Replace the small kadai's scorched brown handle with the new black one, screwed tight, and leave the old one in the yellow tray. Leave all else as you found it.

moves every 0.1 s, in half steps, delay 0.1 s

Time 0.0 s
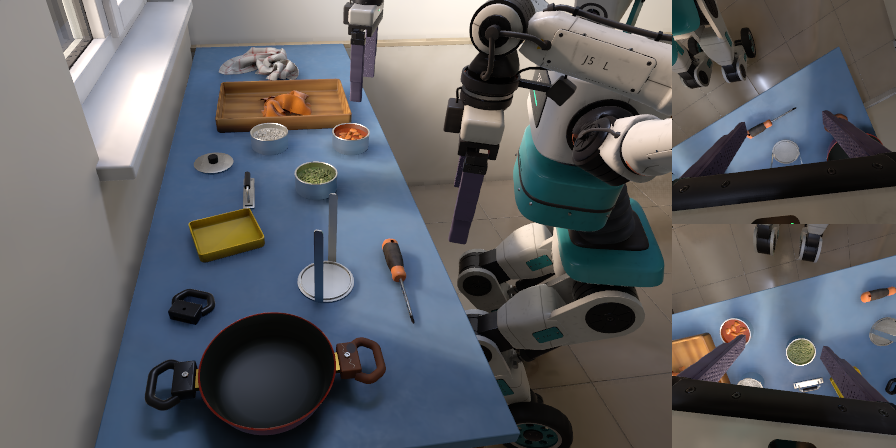C539 R516606498500600500476500403128e580553534 L548608390500600500476500403128e614554356

hold
R500494500 L500494500
R500480500e500482500 L500480500e500482500
R500464500e500464500 L500464500e500464500
R500454500e500456498 L500454500e500454500
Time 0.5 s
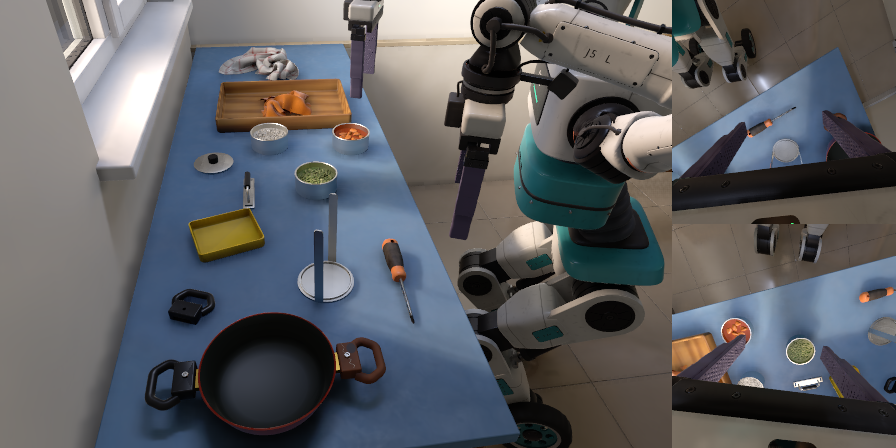C539 R516602498500600500476500403128e580552533 L548604390500600500476500403128e614552356

R500452500e499458496 L500452500e500454502
R500454500e500458498 L500452500e500456502
R500464500e500458502 L500462500e500460498
R500480500e499466506 L500480500e499472496
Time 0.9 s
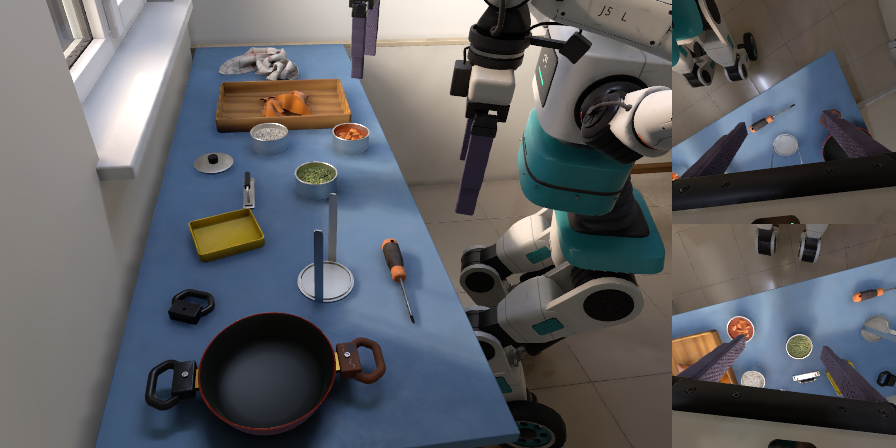C539 R516592498500600500476500403128e580543533 L548594390500600500476500403128e614542357

hold
hold
hold
hold
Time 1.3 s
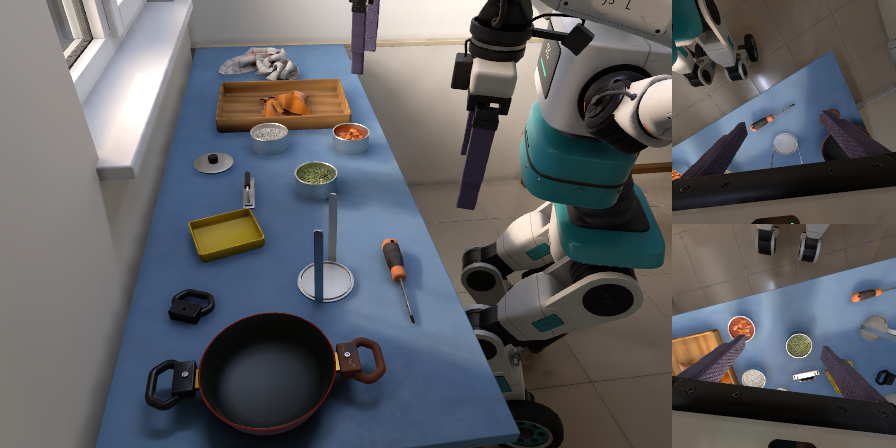C539 R516591498500600500476500403128e580538534 L548593390500600500476500403128e614539356

L498500500500502502460
L491500504504510507460
L478500511505522515460
L460498516508538529460
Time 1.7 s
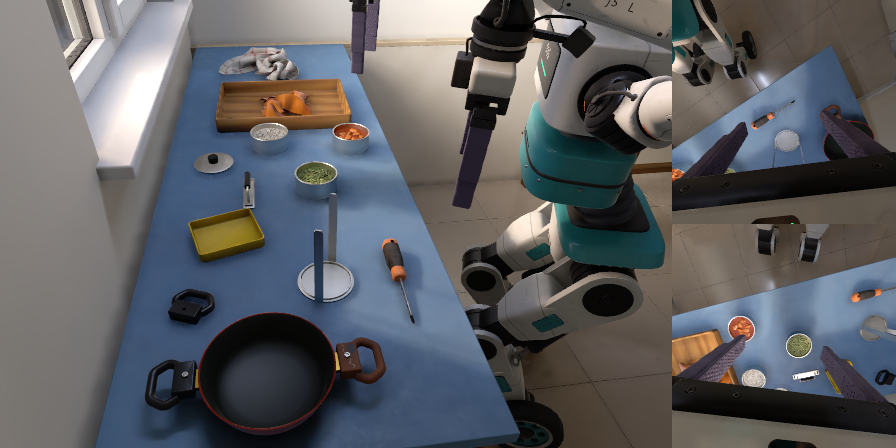C539 R516591498500600500476500403128e580538534 L546593390496600502471501404116e614540355

L445498523510552543460
L436496527508560551462e504590458
L432494530505562556500e508586468
L433492532497560560500e520570478
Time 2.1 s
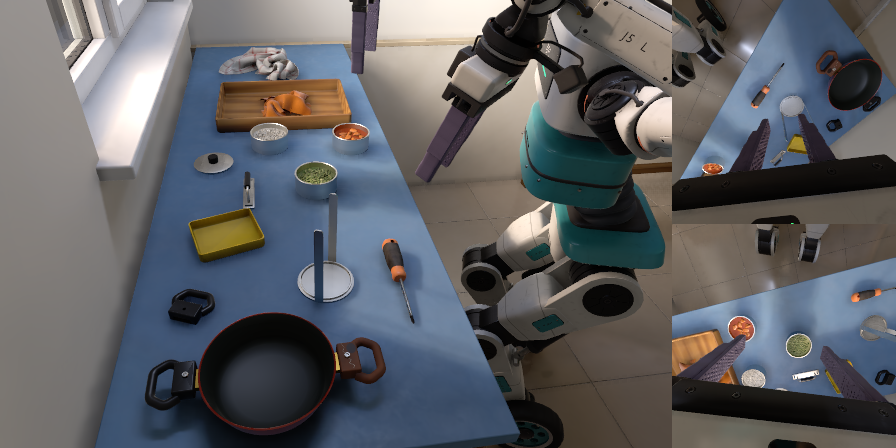C539 R516591498500600500476500403128e580538534 L534592395467593515437490423049e614555348

L433490532492558563500e534550487
L434490529486554564500
L436490527483548567500
L438488525479544569500
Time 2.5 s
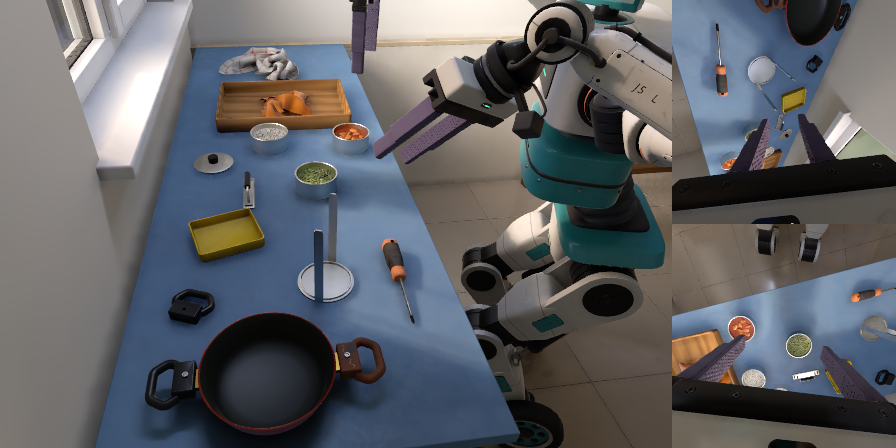C539 R516591498500600500476500403128e580538534 L519590402437572530424452457049e620567344

L441486524477538568500
L451488520479530559500
L464490513485520546500
L481494506491510526500
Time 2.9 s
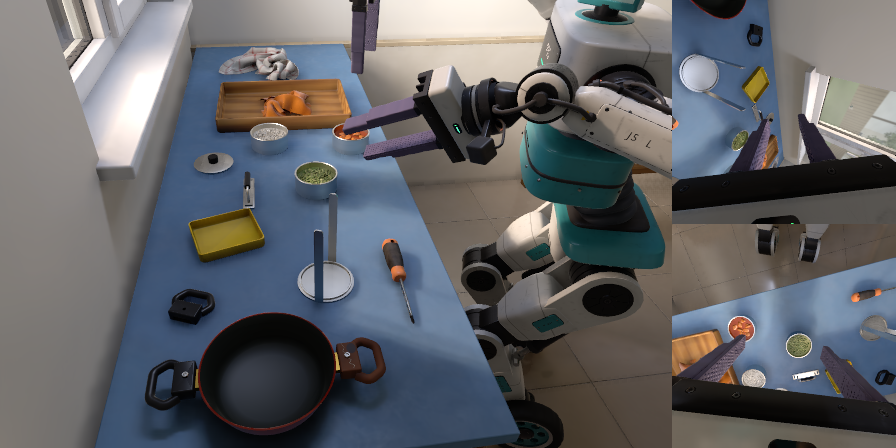C539 R516591498500600500476500403128e580538534 L508588407420544540447416486049e626572344

L492498502496502511500
L498500500498500502500
hold
L500500498
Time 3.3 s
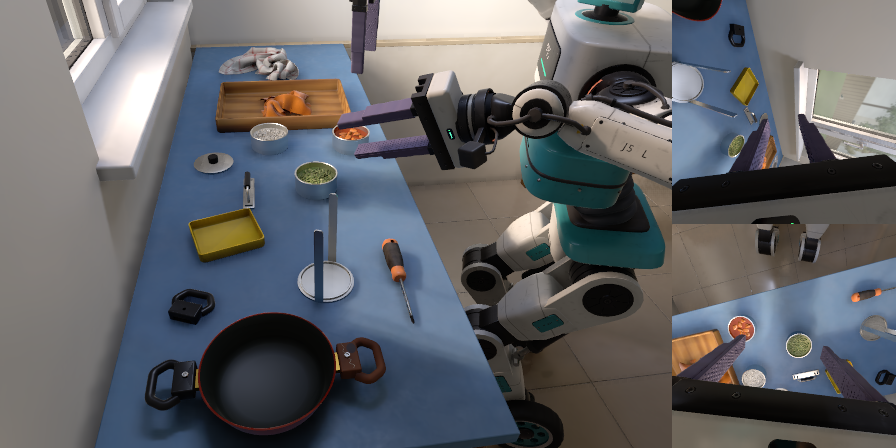C539 R516591498500600500476500403128e580538534 L506587408417538541454412490049e627572344

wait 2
L498498498500500502500
L491494498501500504500
L483488495500500508500e489508498
L475480495499498515500e485512497
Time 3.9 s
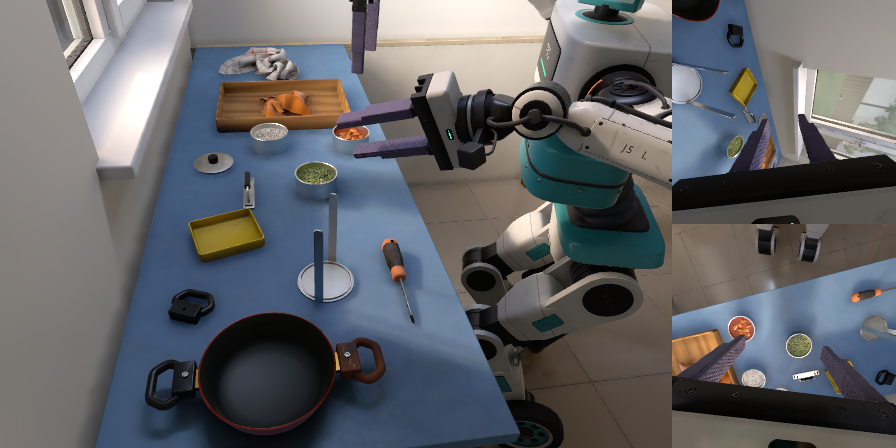C539 R516591498500600500476500403128e580538534 L505586408417537541455411489049e627572344

L468472494500498520500e483520495
L464466495498500523500e478522494
L461462498497502527500e475522495
L460456502496502531500e473520495
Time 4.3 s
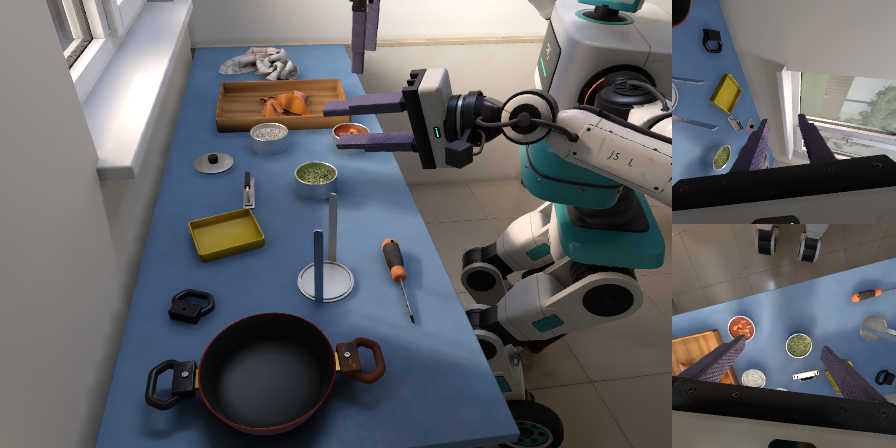C539 R516591498500600500476500403128e580538534 L499581407412526541468406490049e622576343

L461452510493504536500e467520496
L463448518491508538500e461518498
L469450527489510539500e457518498
L474452536485514540500e455516499
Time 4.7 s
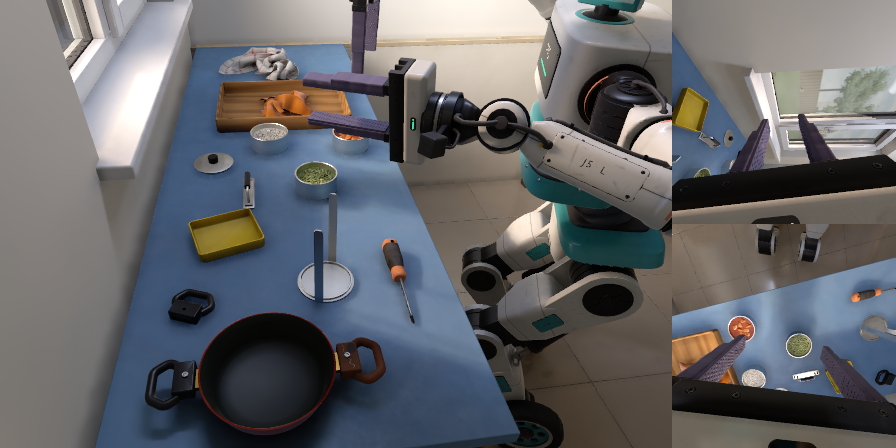C539 R516591498500600500476500403128e580538534 L490571409410504544493400496049e615580342

L483456546481516540500
L491464557477520539500
L499476567473524538500
Re498500500 L505494577470526536500e451502508
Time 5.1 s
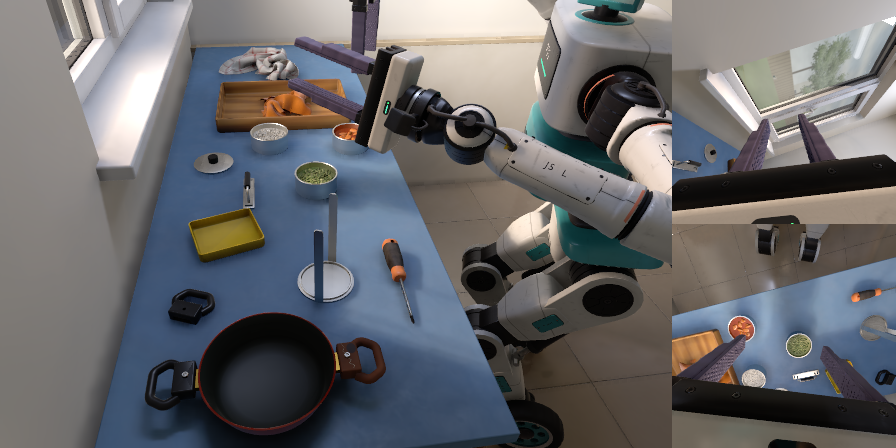C539 R516591498500600500476500403128e580539534 L486561419418485556523403508049e605583343

L512506581466528533500e451504510
R500500500 L518522582461528530500
L520544580458528525500
L523554573456530523500
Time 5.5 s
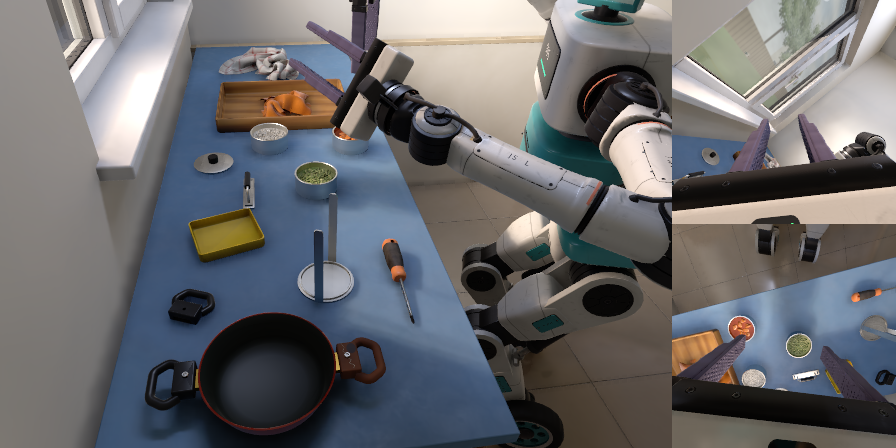C539 R516591498500600500476500403128e580539534 L488563436436484575549416524049e594583345

Re500498500 L520568561455528519500e462484514
L517576548454524515500e466480515
L516580538452524516500e468476514
L511582524455520511500e472480514
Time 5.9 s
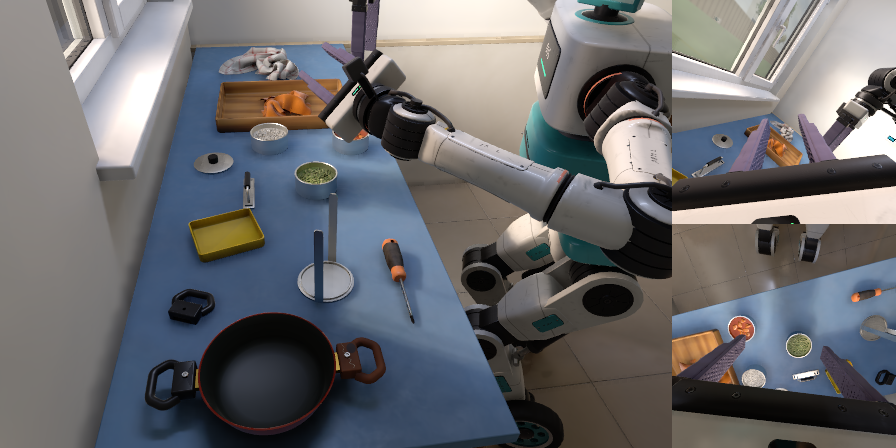C539 R516591498500600500476500403128e580539534 L493576450454503589567435537049e586580348

L508572511461514508500e478482512
L504564501464512505500e483482509
L501554496468510504500
L499544494476506503500
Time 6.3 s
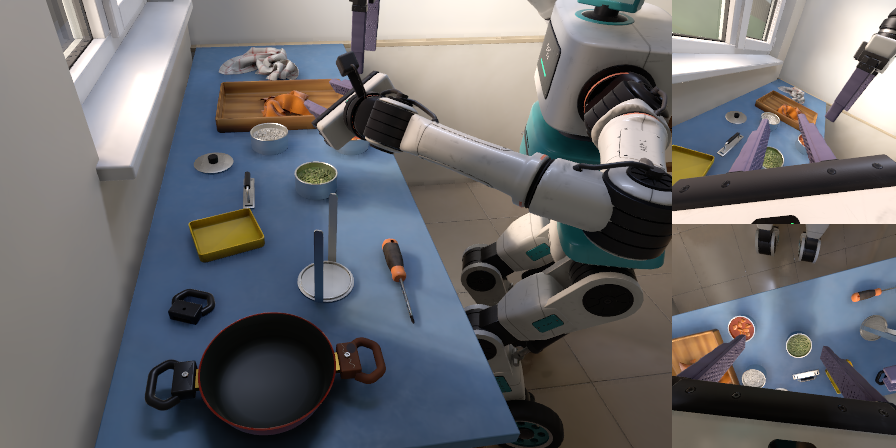C539 R516591498500600500476500403128e580539534 L495592453464527589576453545049e581576350

L499532494482504502500
L499518496488502500500
hold
hold
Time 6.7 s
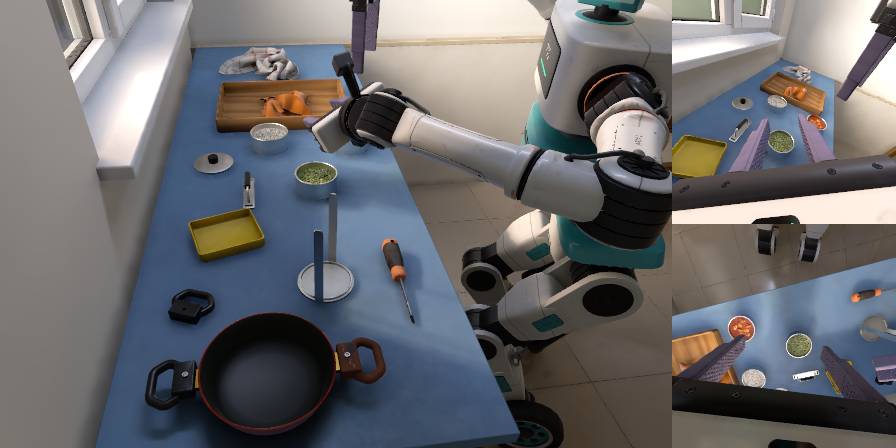C539 R516591498500600500476500403128e580538534 L494600452467540586578461548049e579574352

L512508489490504502500
L528518478476508503500
L548532462460512502500
L563544447444518503500
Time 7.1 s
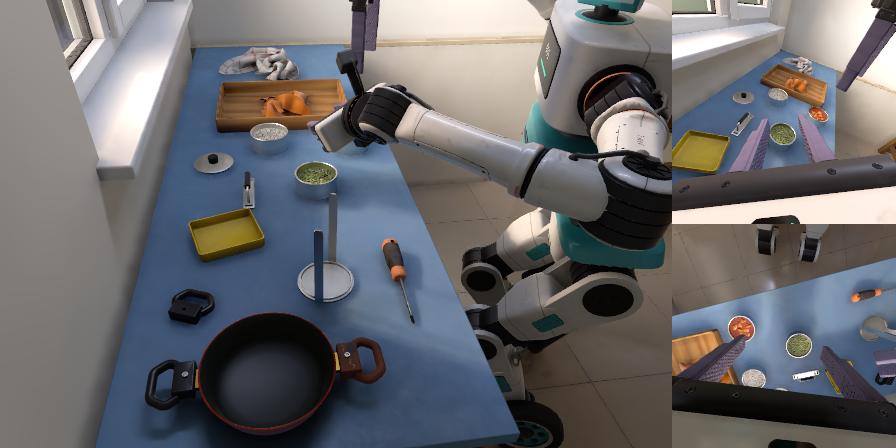C539 R516591498500600500476500403128e580539534 L497602449469547583580466549049e580574351

L573554435435522503500
L576560430431526501500
L574564430430532497500e493472507
L572568433431534493500e482468514
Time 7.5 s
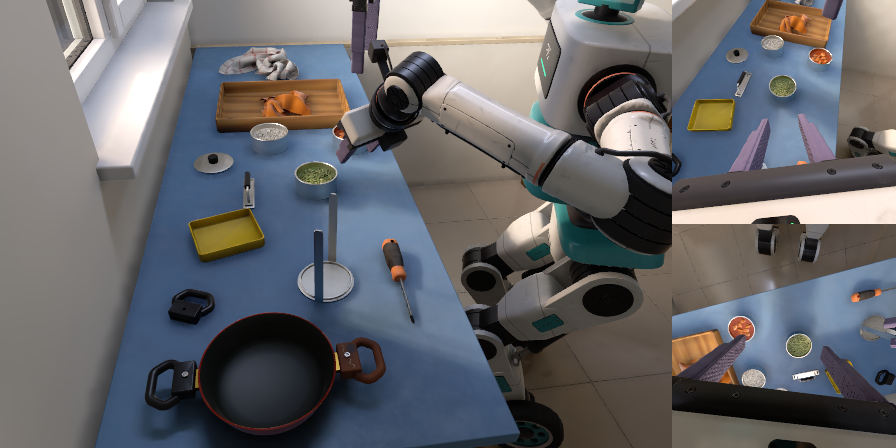C539 R516591498500600500476500403128e580539534 L512613436478578558588490546049e583574350

L569574436435534488500e473476518
L564580441438534486500e465480521
L552582451450530485500
L540580464465522489500
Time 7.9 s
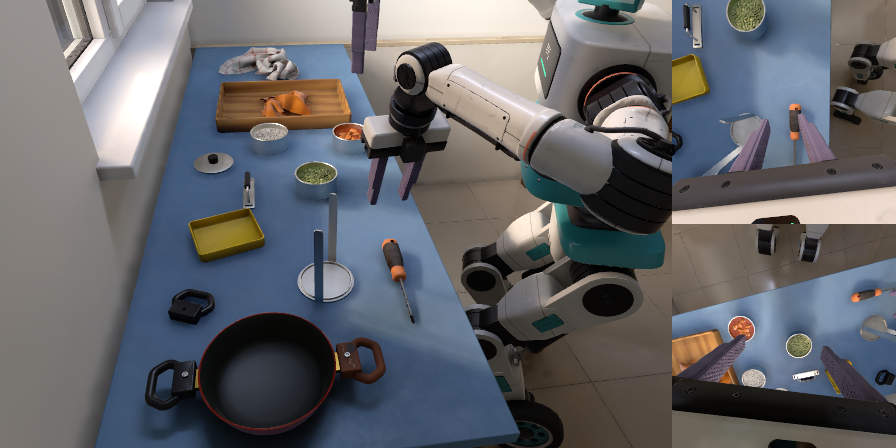C539 R516591498500600500476500403128e580538534 L527628422493598518597502524049e579569353

L526566479480512494500e483514507
L512546489491506498500
L505524495498502498500
hold
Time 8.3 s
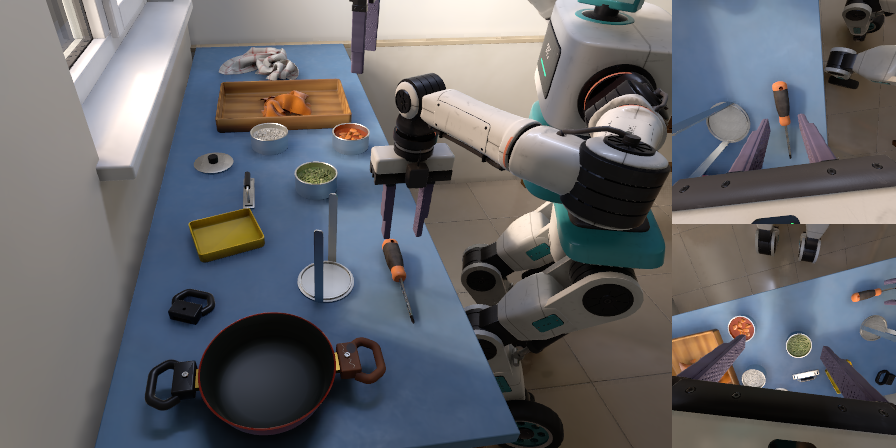C539 R516591498500600500476500403128e580538534 L532643417500600501599500513049e575570354

hold
hold
L498510500
L498526502498500500500
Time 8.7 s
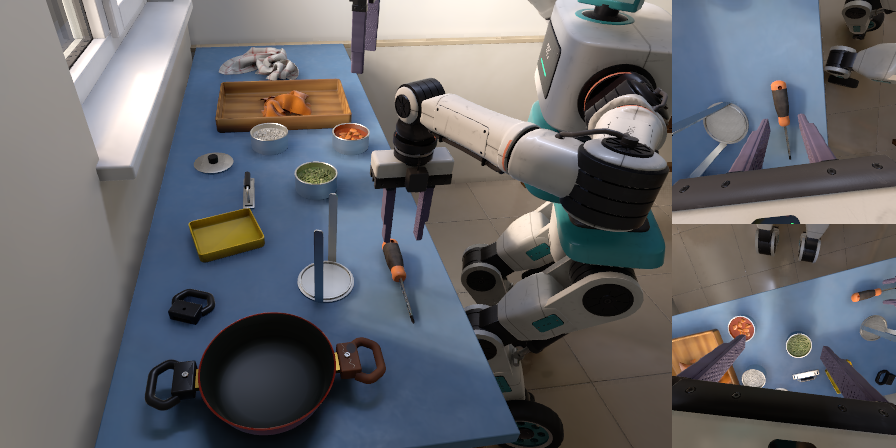C539 R516591498500600500476500403128e580538534 L533644417500600501599500513049e575571354

L498546502
L496560503
L498566502e490522502
L498562502
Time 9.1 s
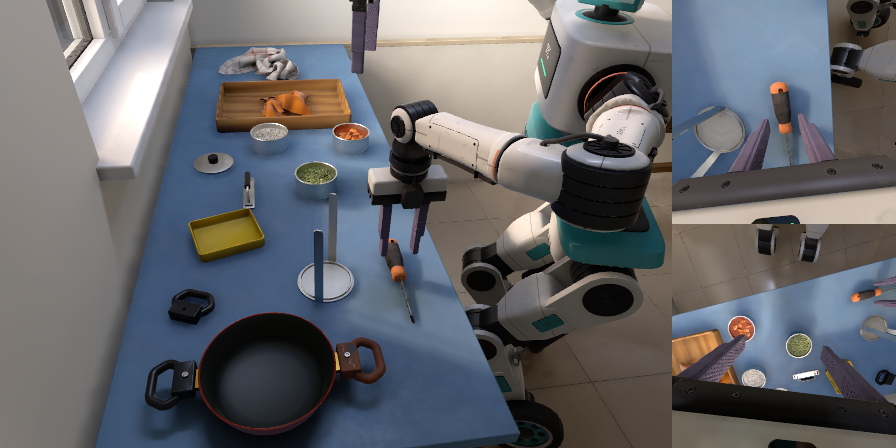C539 R516591498500600500476500403128e580538534 L532654417500600499599500513049e573572356

L498548502
L500532500
L500518500
hold
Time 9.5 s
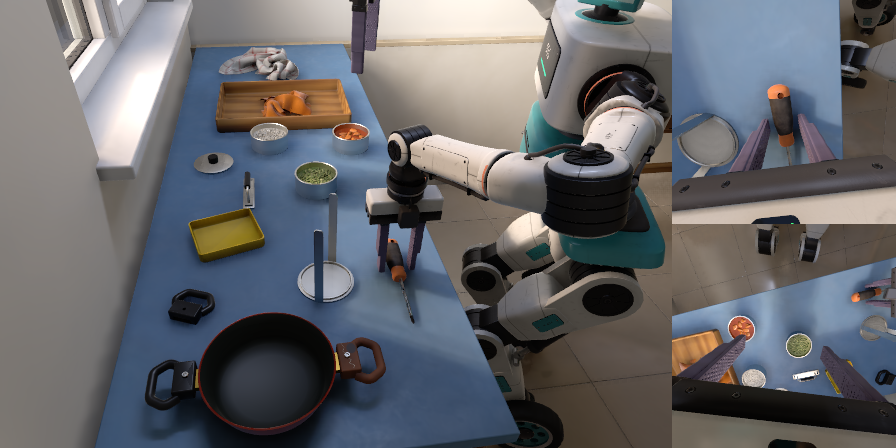C539 R516591498500600500476500403128e580538534 L532664417500600499599500513049e570575357

hold
L500500500500500500460
L500500500500500500460
L500500500500500500460
hold
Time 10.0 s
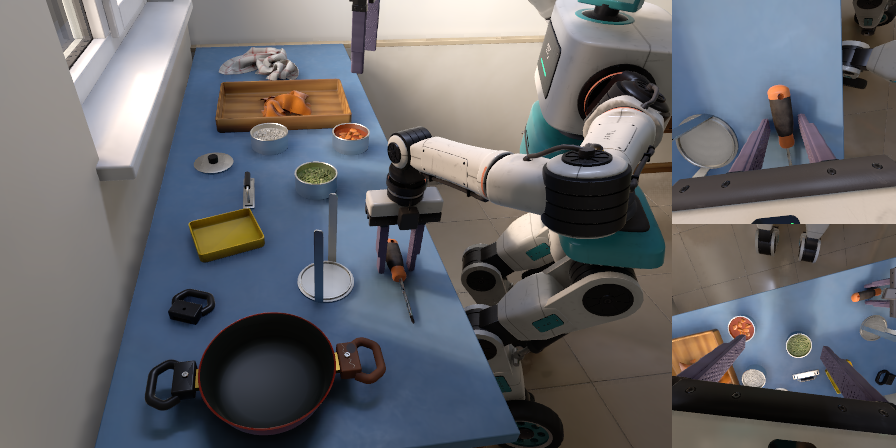C539 R516591498500600500476500403128e580538534 L532664417500600500599500513038e570576357

L500500500500500500468
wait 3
L502488500500500500507
L502472500
L500450500
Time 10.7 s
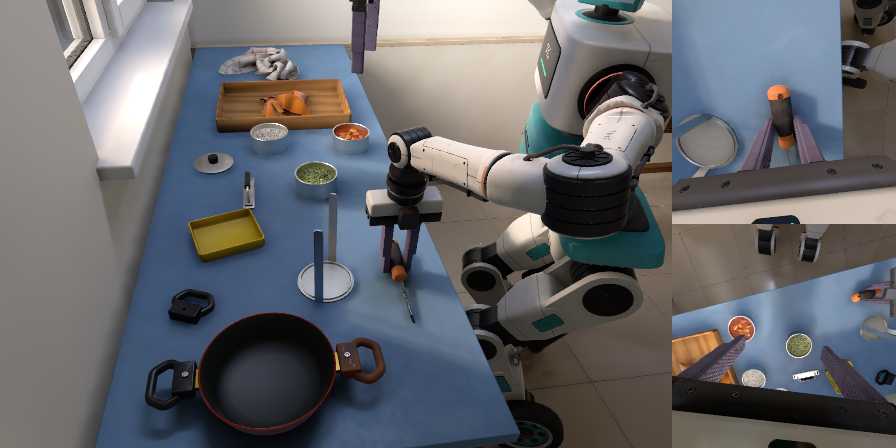C539 R516591498500600500476500403128e580538534 L532664417500600500599500513032e571576357

L498430500
L500412500
L500402500
L500410500e504476501
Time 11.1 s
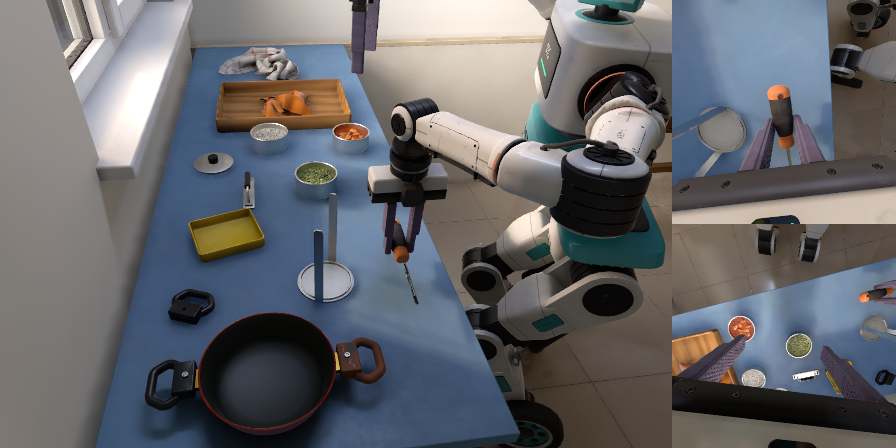C539 R516591498500600500476500403128e580538534 L532649417500600500599500513032e573573355

L500424500e503472504
L500452500
L500476500
hold
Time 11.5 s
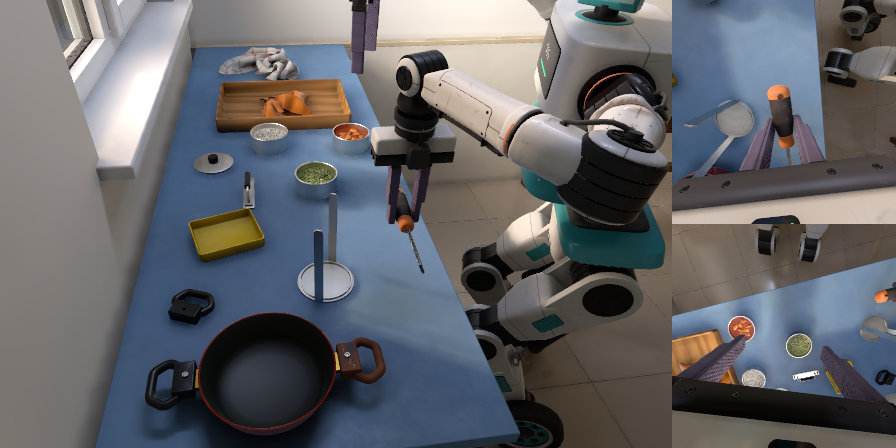C539 R516591498500600500476500403128e580539534 L532633417500600500599500513032e574569355

hold
L500500500
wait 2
B500500504
B500500511
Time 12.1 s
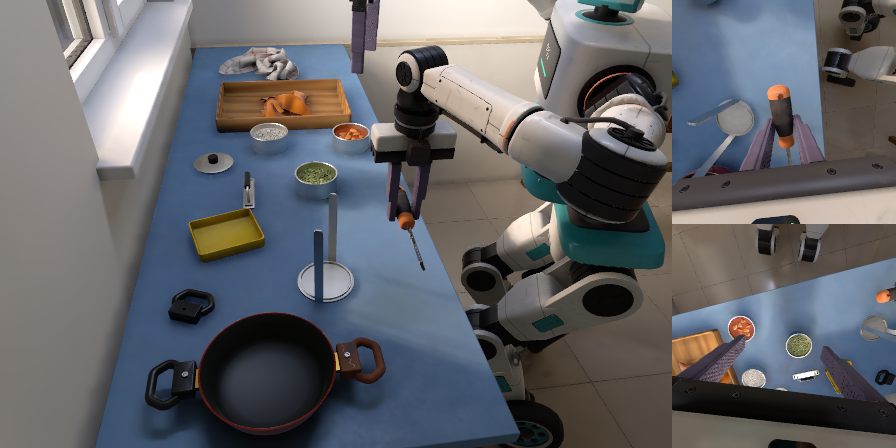C539 R516591498500600500476500403128e580539534 L532632417500600500599500513032e574568355

B500500519
B500500527
R500500498 B500500534
L502500498 B500500541
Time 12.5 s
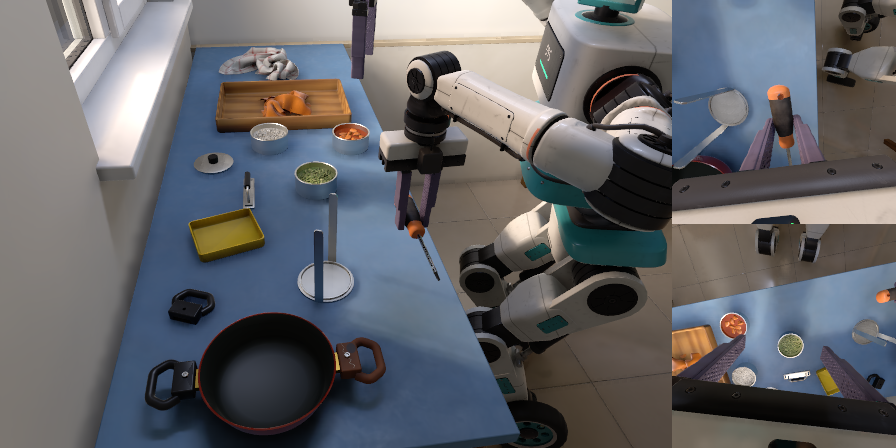C539 R514591490500600500482500402128e577539530 L536632410500600500598500520032e580568352

L502500498500498500500 B500500548
B500500554
B500500560
R500500498 B500500565
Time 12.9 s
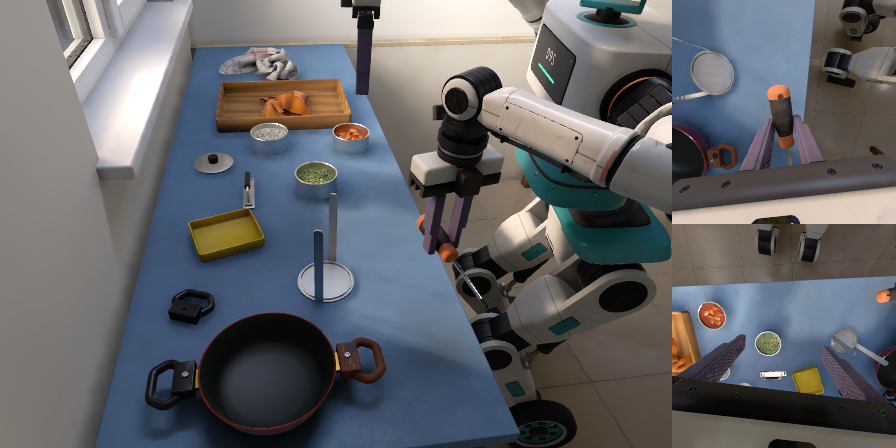C539 R514591470500600500497500400128e570539520 L547632395500600500594500535032e599569344

B500500569
B500500573
B500500577
L502498500 B500500580
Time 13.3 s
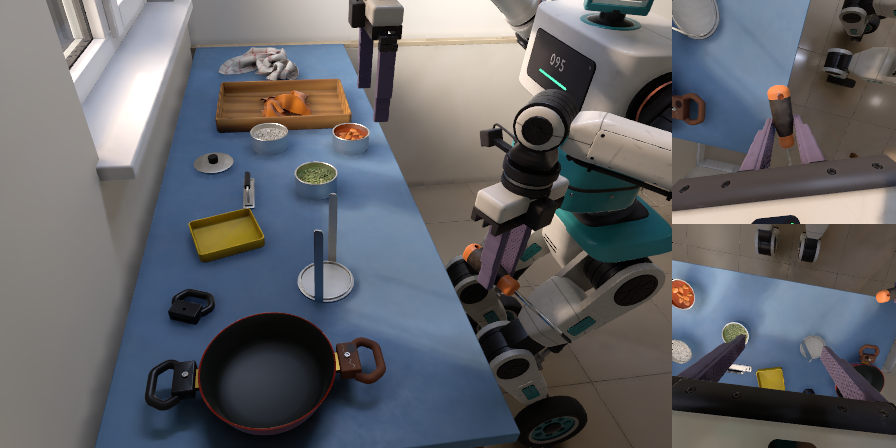C539 R518591443500600500519500402128e562539504 L567632376500600500584500554032e627569338

B500500582
B500500583
R502500500 L500500500 B500500583
B500500582
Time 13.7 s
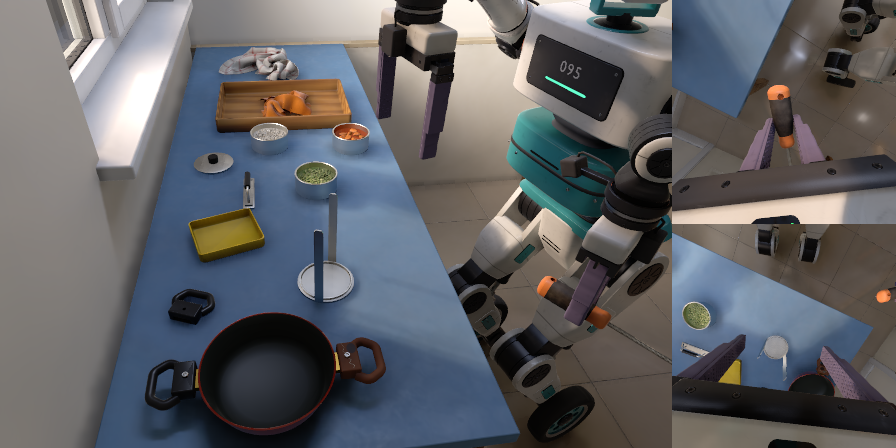C539 R530591413500600500543500410128e558539484 L594632361500600500568500574032e662569339

B500500581
B500500580
B500500577
B500500573
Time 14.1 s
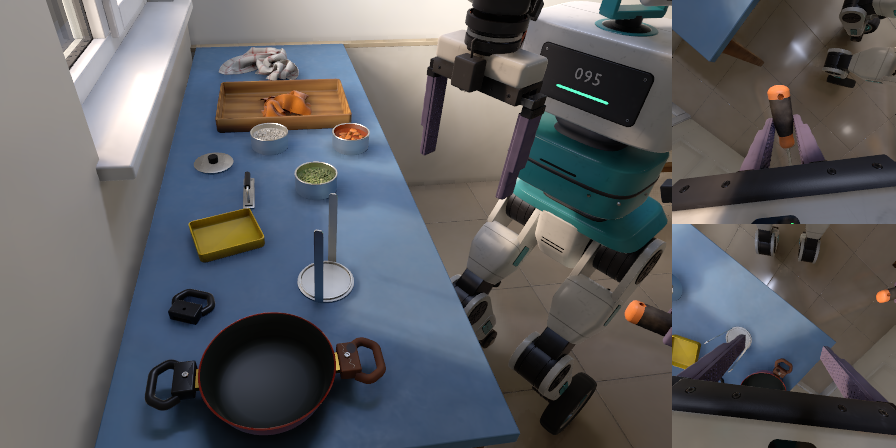C539 R549591388500600500563500423128e558539463 L623632353500600500548500588032e695569348

B500500569
R498500500 B500500565
B500500560
B500500554
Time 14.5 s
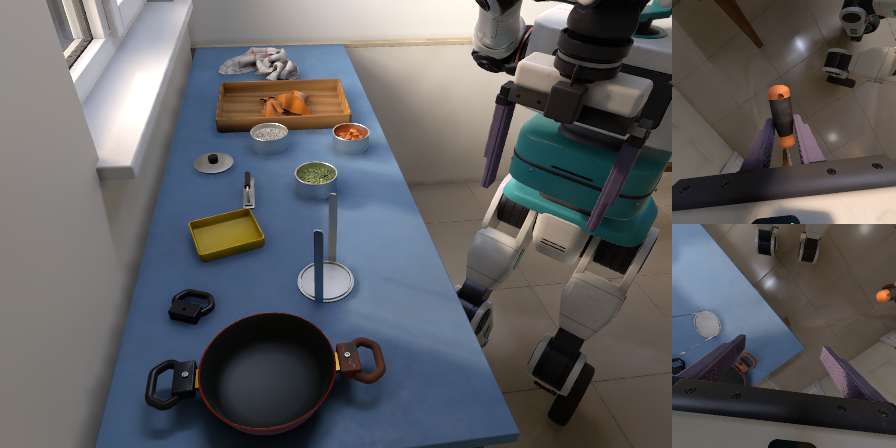C539 R569591370500600500578500437128e563539446 L649632352500600500529500596032e720569362

B500500548
B500500541
L498500498 B500500534
R498498500 B500500527
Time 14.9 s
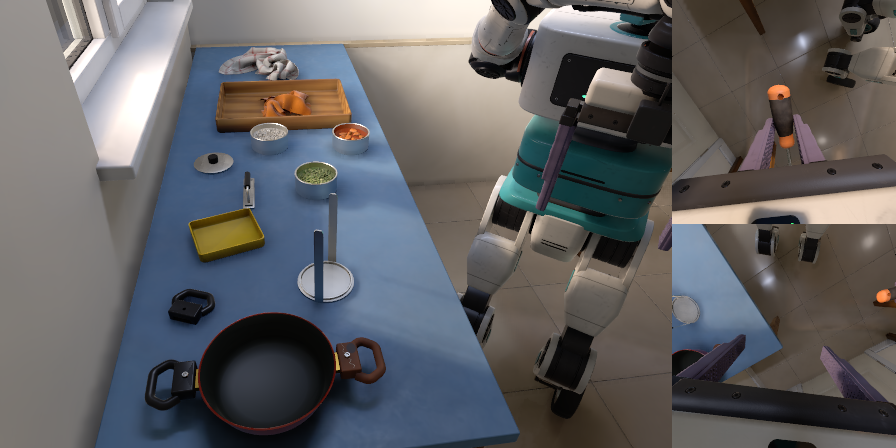C539 R584591361500600500586500449128e568539434 L666632354500600500515500599032e736569376

B500500519
R498500500 B500500511
L498498500 B502500502
R498500500 B510500489
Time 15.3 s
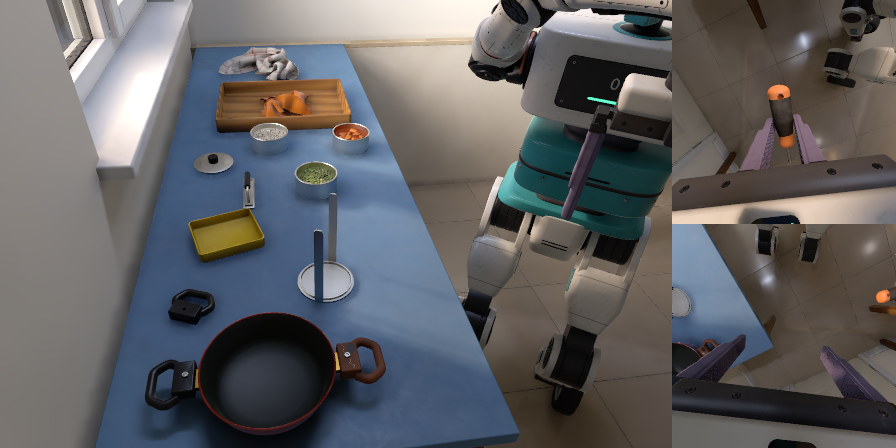C539 R589591359500600500588500453128e571539430 L672632355500600500510500600032e742569381

B524499473
L495502497 B539499457
R493504497 B550498445
B556497438
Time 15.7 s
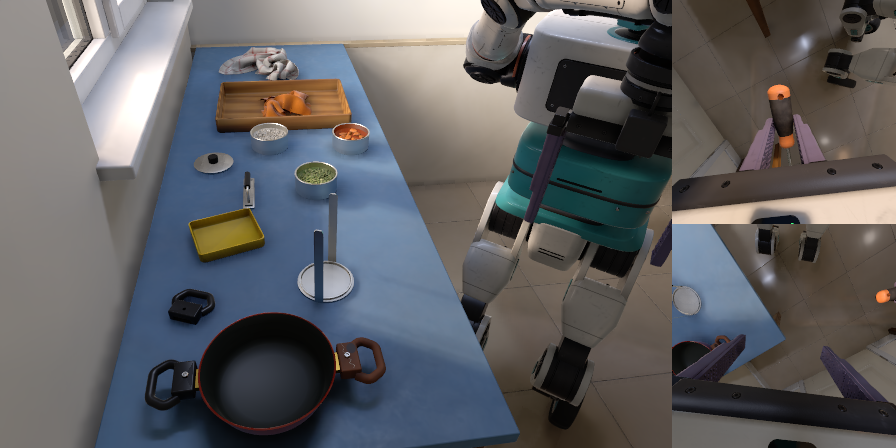C539 R572590354500600500583500445128e562539427 L654632342500600500520500598032e730569366

L498498500500502500500 B558496437
R498500502 B555497440
B547498447
R502498502 B535498460
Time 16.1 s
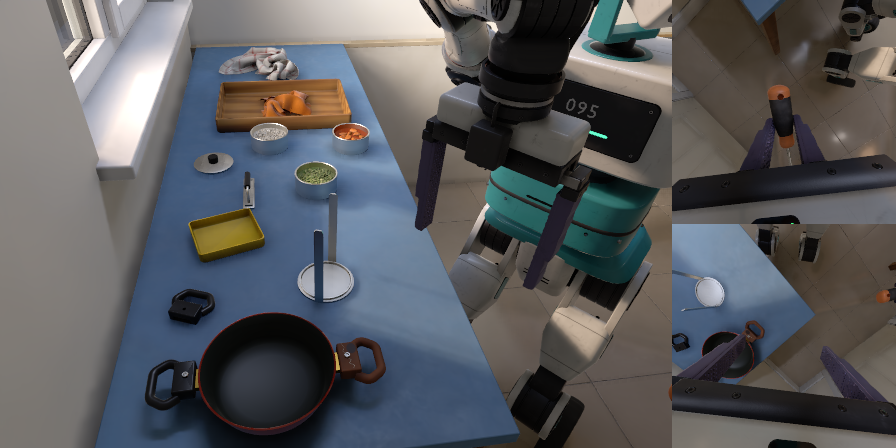C539 R537591348500600500572500430128e541539422 L615632322500600500538500592032e694568330

B521499476
R504498501 L504498501
R506498499 L506498501
R506498501
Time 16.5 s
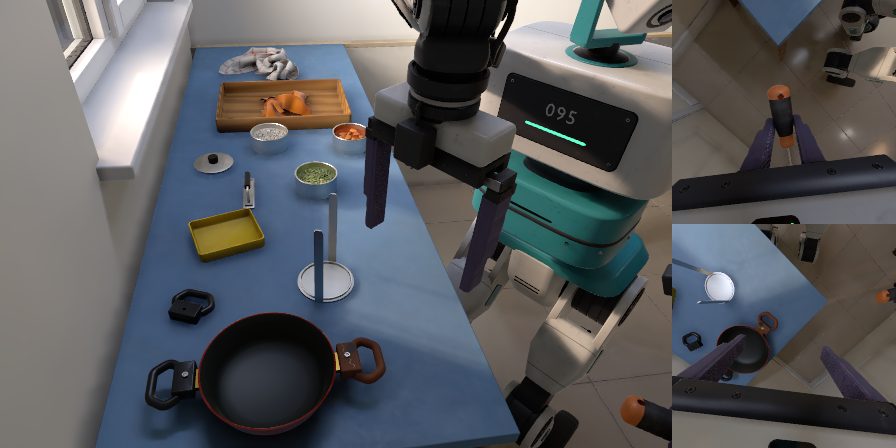C539 R525591348500600500567500426128e531539422 L602632317500600500544500590032e676568317

hold
hold
hold
hold
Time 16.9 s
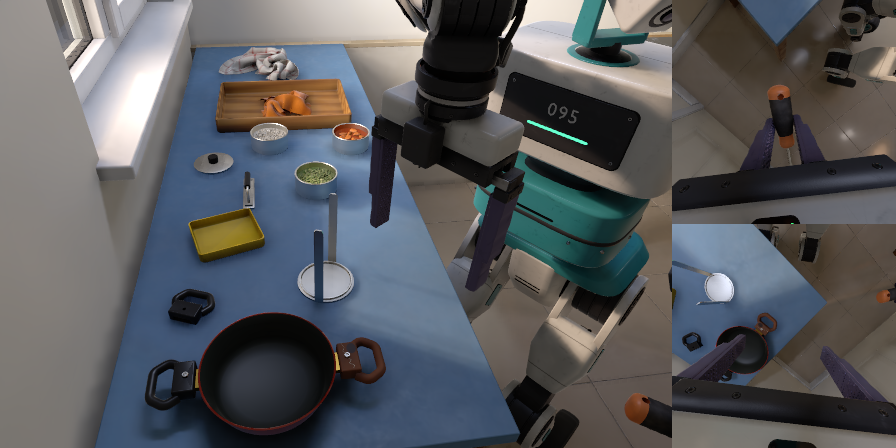C539 R526591348500600500568500426128e532539422 L602632317500600500544500590032e678569318

R500500500500500500497 L479494508507502505500
L455488519515506513500
L421484534525510522500
R500500502500500500497 L393482546535514532500
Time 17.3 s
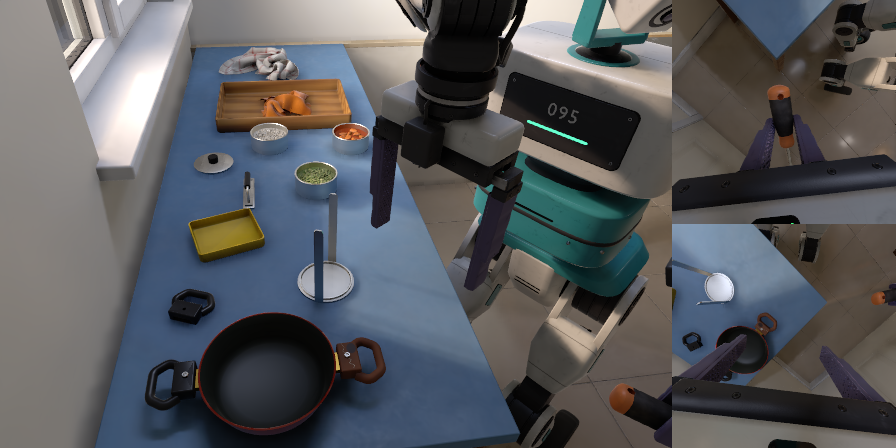C539 R526591348500600500567500426125e532539422 L596630320494599508547496588032e676568317

R503500506 L372482554538516537500
R507498515500502500497 L362482556541514541500e444502483
R519496543 L362480556541514545500e442512483
R530496571500504500497 L364476553540514547500e440526483
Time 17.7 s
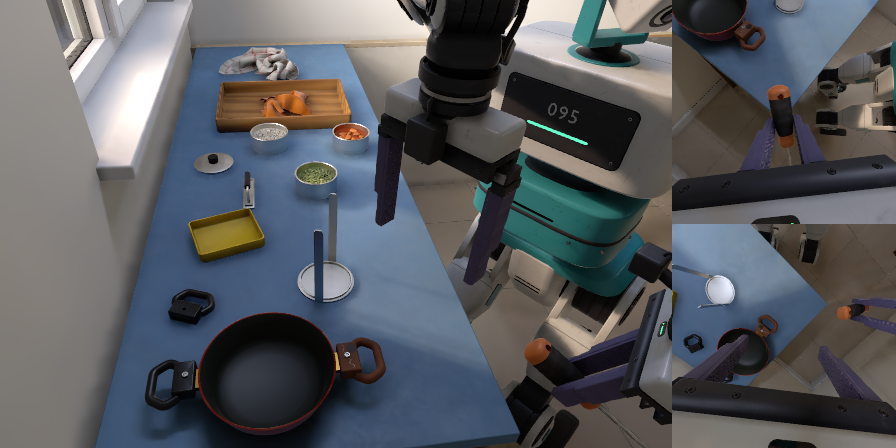C539 R527591351500600500567500426119e531537424 L568626332471588538559485579032e664567314

R539492596500506500500 L368472553538512548500e440538485
R537492607500506498497 L371468548538510548500e436546488
R518500590502506498500 L376462545538508548500
R493512556502506498497 L380458544536508550500
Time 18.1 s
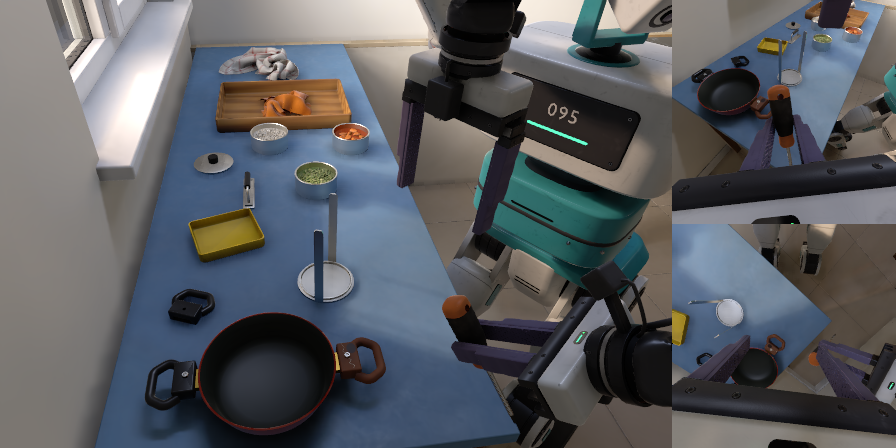C539 R535589371499600499564500423113e525525444 L540620343450559563571486569032e650575310

R468530512 L386456541534506550500
R451544479502500500497 L394456539534504548500
R446550464e485530464 L406462539530502541500
R450546461500500500497e491528463 L420472540523500532500
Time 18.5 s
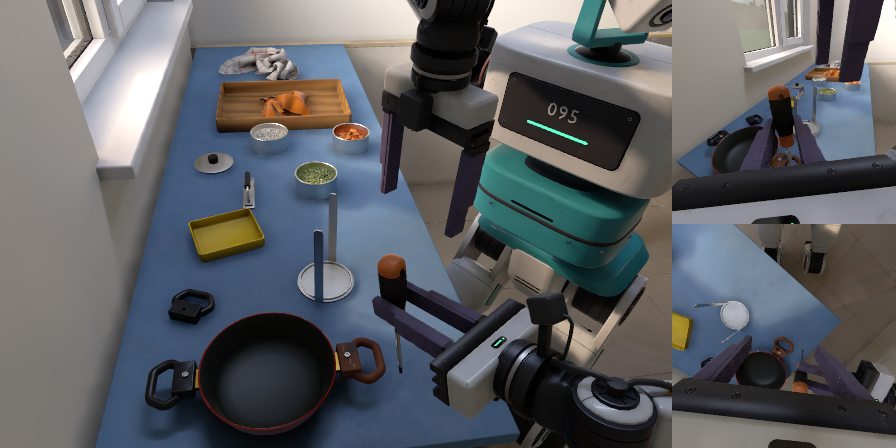C539 R527597372500600500563500422107e519527448 L516611352440521577578496563032e633590311

R464534470 L443482534514500520500
R476524482500500500497 L463492521508500509500
R488512490 L483496509
R495502497500500502497
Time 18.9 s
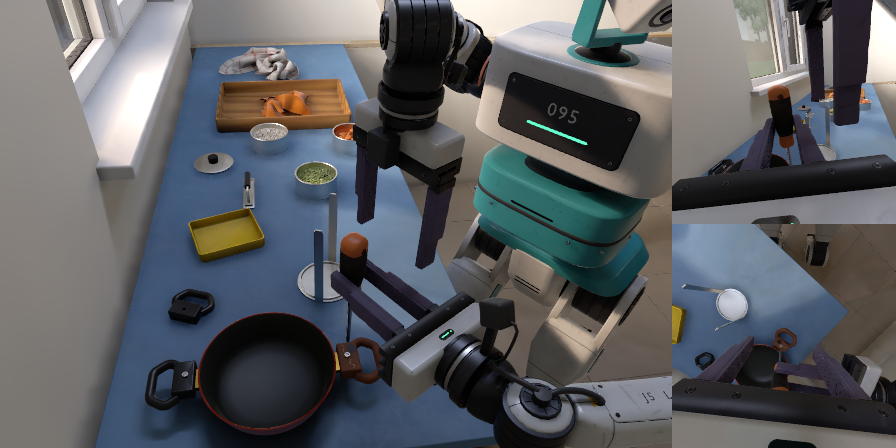C539 R520604367501600500562500422101e517532442 L505608358438506578579500562032e621599316

R500498500
R502498500498500500497
hold
R500500500500500500497
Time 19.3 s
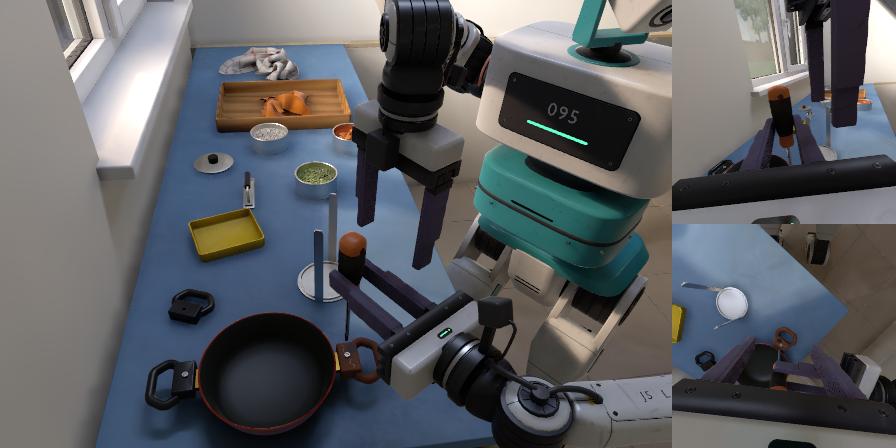C539 R520603367500600500562500422095e517532442 L505608358438506578578500562032e621599316

hold
R500500500500500500497
hold
R500500502500500500497
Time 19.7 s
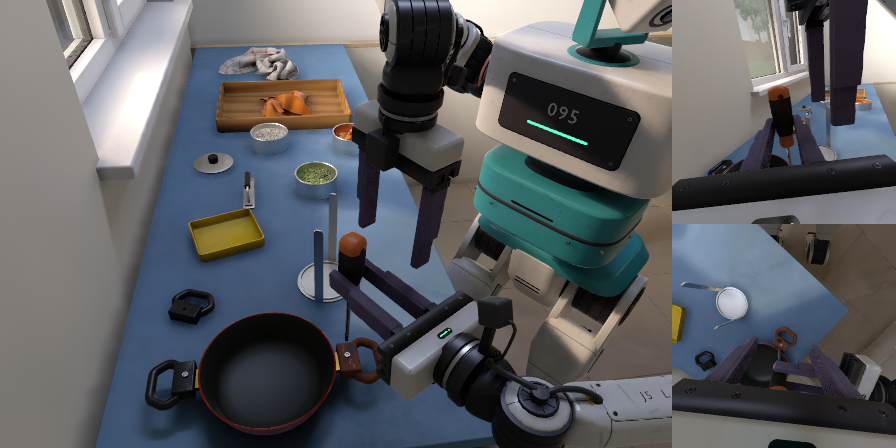C539 R520603367500600500562500422089e517532442 L505608358438507578578500562032e621599316

hold
R500500500500500500497
hold
R500500500500500500497
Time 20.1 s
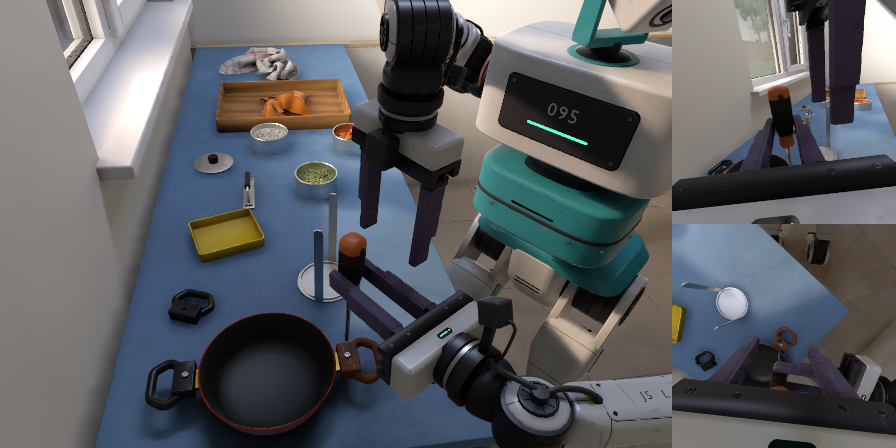C539 R520603367500600500562500422083e517532442 L505608358438507578578500562032e621599316

hold
R500500500500500500497
hold
R500500500500500500497
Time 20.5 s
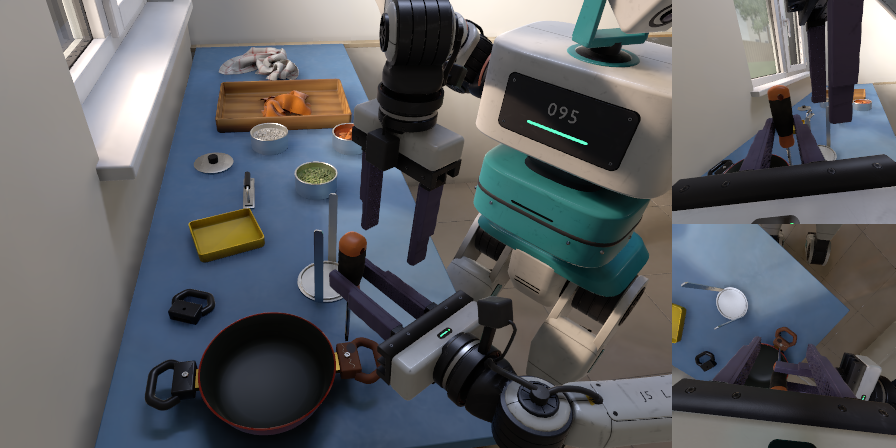C539 R520603367500600500562500422077e517532442 L505608358438507578578500562032e621599316

hold
R500500500500500500497
hold
R500500500500500500497
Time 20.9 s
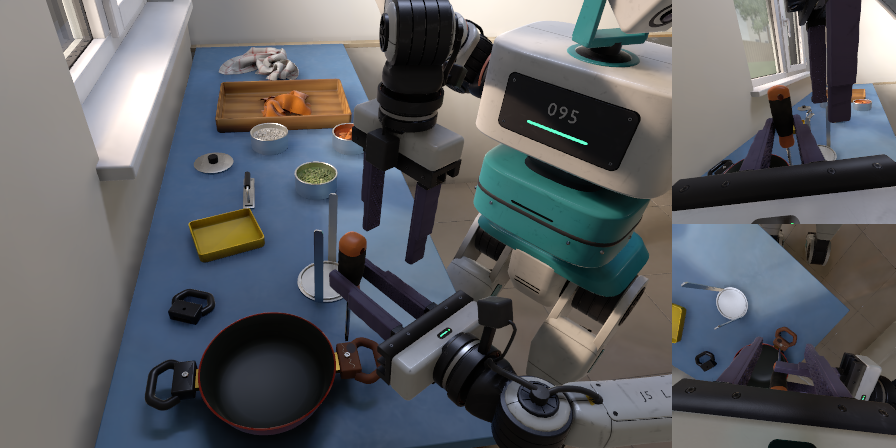C539 R520603367500600500562500422071e517532442 L505608358438507578578500562032e621599316

hold
R498500498500500500496
R490500492502500500500
R478500482
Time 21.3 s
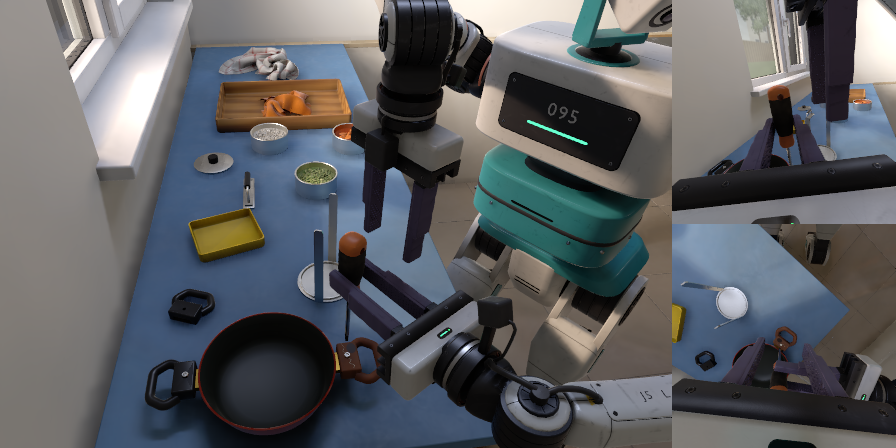C539 R519603366500600500562500422064e517532442 L505608358438507578578500562032e621599316

R464500470502500502500
R454500464
R454500462502500502500
R461500467
